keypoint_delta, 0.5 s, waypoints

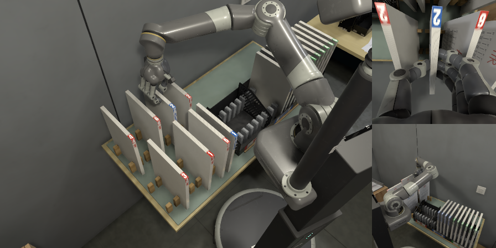R -136 944 823, -5 100 -4, -74 -6 -67, 10, tips 0 -19 175, 30 15 178, 0 15 178, -30 15 178. Base. Camera 1261, -1 82 58, 100 2 0

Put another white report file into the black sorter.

R516307506489499488504500502t500521491i500490497m500490496r500488496
